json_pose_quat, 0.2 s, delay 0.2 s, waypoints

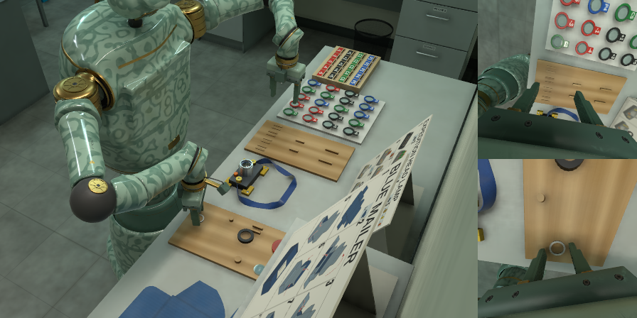R 355 -181 30, 0 1 -100, 38 -92 0, 44. L 393 285 152, 0 0 -100, 100 -1 0, 68. Base. Camera 898 -881 1049, -37 63 -68, 87 49 -2
{"right": {"position": [0.355, -0.181, 0.030], "rotation": [0.003, -0.981, -0.194, -0.001], "gripper": 0.044}, "left": {"position": [0.393, 0.285, 0.152], "rotation": [0.000, 0.712, 0.702, -0.001], "gripper": 0.068}, "base": [0.000, 0.000, 0.000]}

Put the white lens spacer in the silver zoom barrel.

{"right": {"position": [0.356, -0.181, 0.024], "rotation": [0.003, -0.981, -0.194, -0.002]}, "left": {"position": [0.393, 0.284, 0.152], "rotation": [-0.001, 0.712, 0.702, 0.000]}, "base": [0.000, 0.000, -0.001]}
